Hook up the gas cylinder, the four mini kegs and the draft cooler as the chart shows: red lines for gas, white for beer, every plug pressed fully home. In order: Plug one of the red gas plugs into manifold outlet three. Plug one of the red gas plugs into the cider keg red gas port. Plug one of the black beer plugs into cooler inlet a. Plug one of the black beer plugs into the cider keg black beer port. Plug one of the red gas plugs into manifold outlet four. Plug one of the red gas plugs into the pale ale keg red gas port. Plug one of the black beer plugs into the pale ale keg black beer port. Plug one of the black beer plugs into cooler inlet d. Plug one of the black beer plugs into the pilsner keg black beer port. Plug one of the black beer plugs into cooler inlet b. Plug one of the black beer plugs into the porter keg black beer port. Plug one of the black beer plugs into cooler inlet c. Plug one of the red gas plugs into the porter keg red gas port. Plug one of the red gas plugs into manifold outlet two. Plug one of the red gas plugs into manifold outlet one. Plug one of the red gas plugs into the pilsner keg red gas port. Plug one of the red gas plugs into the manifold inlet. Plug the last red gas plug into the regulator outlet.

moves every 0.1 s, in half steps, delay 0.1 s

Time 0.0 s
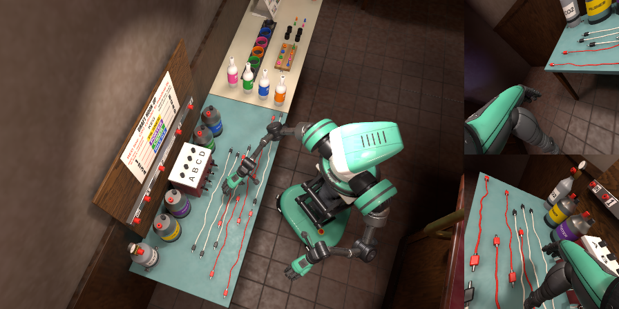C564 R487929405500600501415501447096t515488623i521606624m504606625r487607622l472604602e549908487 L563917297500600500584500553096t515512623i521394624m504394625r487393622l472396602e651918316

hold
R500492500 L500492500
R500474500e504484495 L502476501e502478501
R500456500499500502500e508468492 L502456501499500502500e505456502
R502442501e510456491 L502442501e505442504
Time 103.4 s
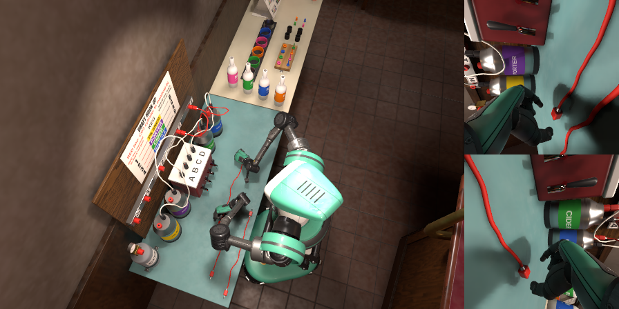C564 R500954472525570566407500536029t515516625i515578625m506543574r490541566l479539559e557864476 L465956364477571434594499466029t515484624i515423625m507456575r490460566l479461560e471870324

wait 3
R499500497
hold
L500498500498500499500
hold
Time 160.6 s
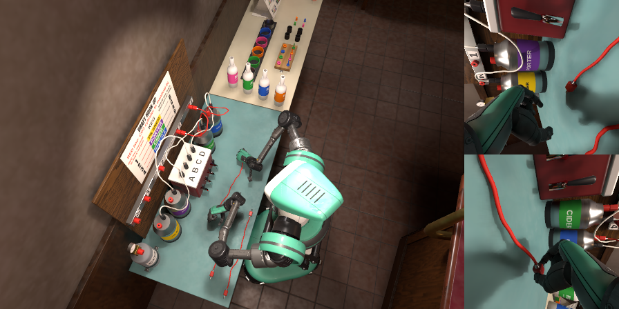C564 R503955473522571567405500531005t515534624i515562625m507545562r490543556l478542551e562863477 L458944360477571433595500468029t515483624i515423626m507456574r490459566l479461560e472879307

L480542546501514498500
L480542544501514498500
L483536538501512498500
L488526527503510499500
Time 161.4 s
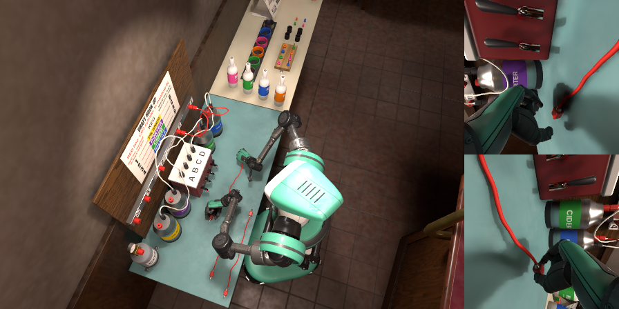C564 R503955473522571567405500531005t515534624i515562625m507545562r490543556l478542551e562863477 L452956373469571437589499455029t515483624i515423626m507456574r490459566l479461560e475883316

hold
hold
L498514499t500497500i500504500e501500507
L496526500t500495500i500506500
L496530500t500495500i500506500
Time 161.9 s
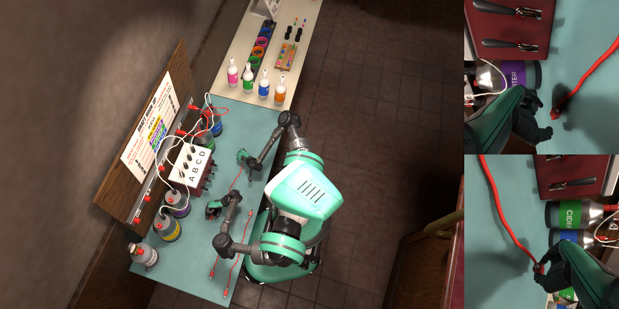C564 R503955473522571567405500531005t515534624i515562625m507545562r490543556l478542551e562863477 L452958373469571437589499455027t515482624i515425626m507456574r490459566l479461560e475883317

L500526500499500497500t500495500i500507500
L500520500t500496500i500507500
L500512500t499496500i500507500
Lt500496500i501507500
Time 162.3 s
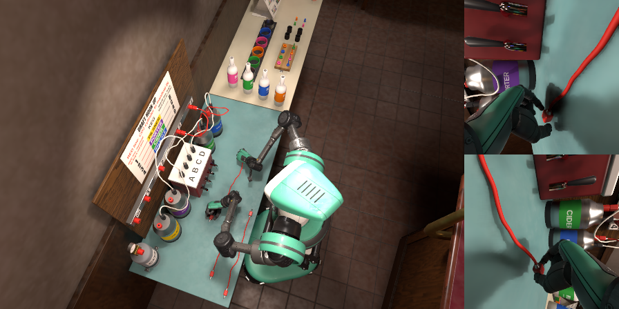C564 R503955473522571567405500531005t515534624i515562625m507545562r490543556l478542551e562863477 L452962373470571437590498456017t515477625i515433626m507456574r490459566l479461560e477885318

Lt500495500i501507500
Lt500495500i501507500
Lt500495500i501507500
Lt500499500i500503499
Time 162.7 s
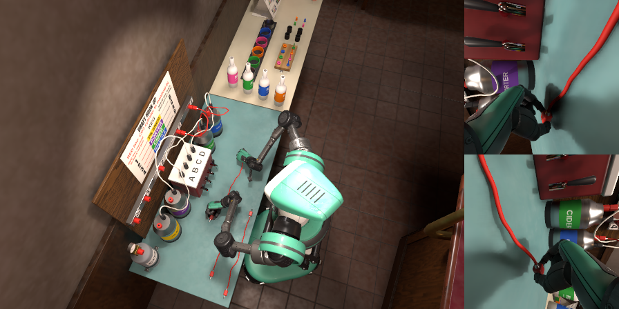C564 R503955473522571567405500531005t515534624i515562625m507545562r490543556l478542551e562863477 L452963373470571437589498455009t515472625i516440626m507456574r490459566l479461560e477886318

Lt501485496i502516494m500500498r500500498l500500499
Lt503471489i505528486m500500497r500500497l500500497
R498496499 L500498500502498501500t504462482i507535480l501500497
R493482490501496498500 L505484502506498501500m500500497r500500497
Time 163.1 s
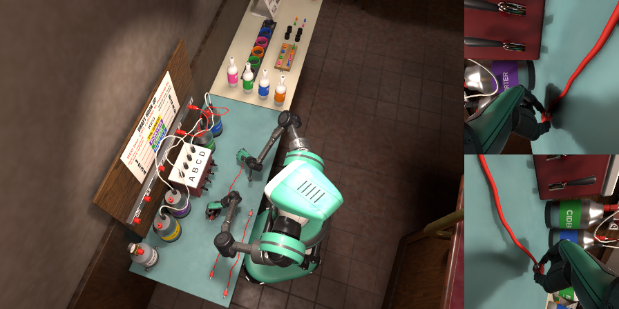C564 R503955473522571567405500531005t515534624i515562625m507545562r490543556l478542551e562863477 L452963373470571437590498455007t515471624i516442626m507456572r490460564l479461558e477886318

R485464480502490496500 L512464503511496500500t505463483i508536480m500500497r500500497l501499497
R475440467502482495500 L515440505518492499500i507536479m500500497
R469422458503476493500 L514424502525490498500m500500497r500500497e476472465
R463412451506472492500 L505418494531488499500m500500497r500500497l500500498
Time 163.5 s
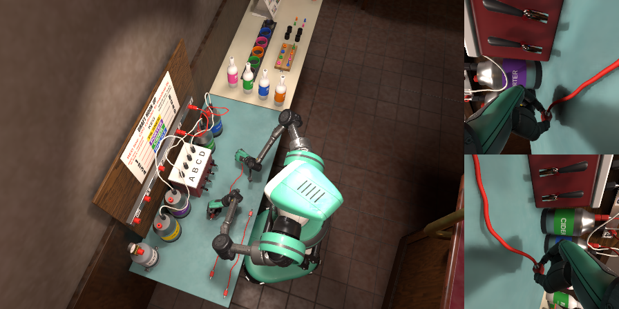C564 R499946469518569570403503523005t515534624i515562625m507545562r490543556l478542551e563861478 L454955374473577443591502459006t515470624i516442626m507456569r490460561l479460555e475884315

R459408449507472490500e490472502 L496422485531486499500
R456406447505472489500e484468502 L489424480531486499500m500500497r500499497l500500498
R456406447505470489500e482464501 L487426479531486499500
R455406449505470489500 L487428479533486499500
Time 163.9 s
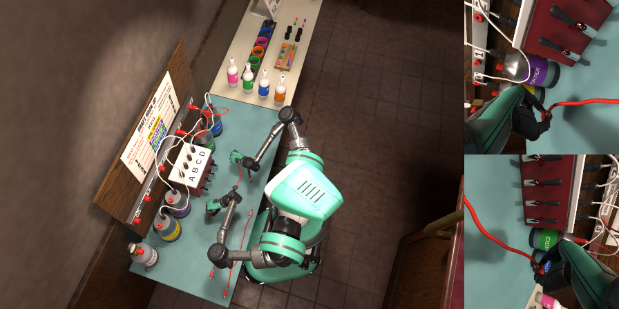C564 R490928459509566575400509503005t515534624i515562625m507545562r490543556l478542551e562855478 L453939372477589459594510469006t515470624i516442626m507456566r490459558l479460553e471878304

R455406449504472491500 L488428482533486499500m500499498r499499499l500499499
R457406450504472491500 L488428482531486499500
R457406448505470489500 L489428480532486497500
R459404449505470489500 L487428479532486497500m500500499r500499499l500499499e501476444
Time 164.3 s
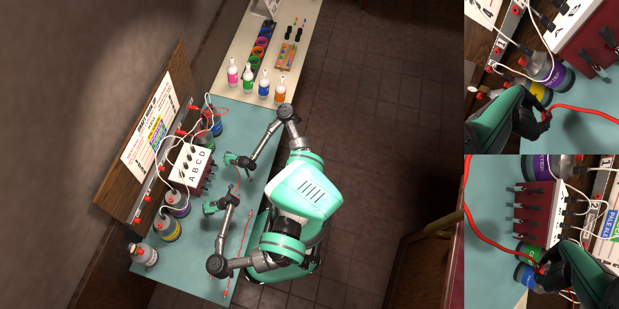C564 R481908449497563577403516483005t515534624i515562625m507545562r490543556l478542551e558849478 L451925369481596478597515481007t514470624i516442626m507455563r490458557l478459552e470874292

R458406446505470489500 L487430479533488499500e505476445
R457408444504470491500 L487430481533488499500e508478449
R454412442505470489500 L488432482531486499500e509484449
R448420440505468489500 L486434483531486499500e511484455
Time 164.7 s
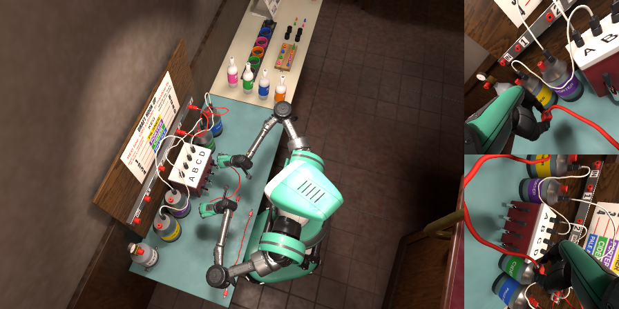C564 R472890437485561578410524464005t514534624i515562625m507545562r490543556l478542551e551841476 L448911366483599500598517493007t514470624i516442626m507455563r490458556l478458551e471870280

R437428439505466489500 L482438486533486499500e512486457
R427442437505466489500 L475440487534486498500e513484456
R418454437506466487500 L469446491534488498500
R411466439505466489500e436474456 L462454496533488499500
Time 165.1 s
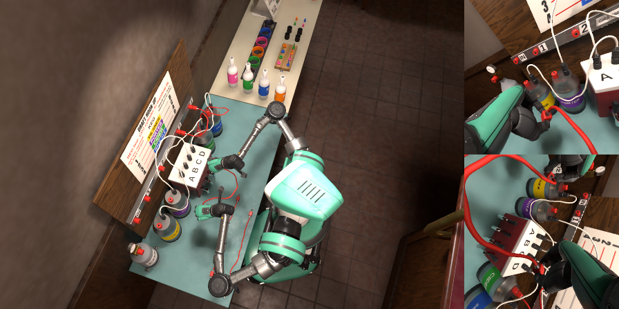C564 R458876425473560575423533445005t514534624i515562625m507545562r490543556l478542551e541833470 L444898364483596521599516507007t514470624i516442626m507455563r490458556l478458551e473866271

R406478441505466489500e436480452 L454464499533486499500
R404488444504468491500e436488447 L445474506533486499500
R402490445504468491500 L435482513533486499500t507463483r500499500
R399496451504468491500 L432494516533488499500
